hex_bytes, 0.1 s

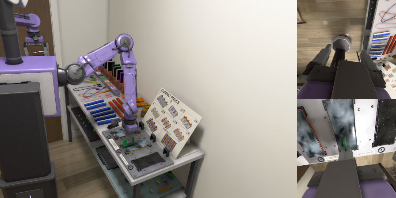R -35 866 1087, 1 100 -1, 52 -1 -86, 4. L -645 549 1444, 0 100 0, 95 0 32, 94. Base. Camera 923, 4 48 88, 100 -9 0

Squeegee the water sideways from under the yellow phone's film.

7FC86B800800800800FFF800800800800800800000800800800
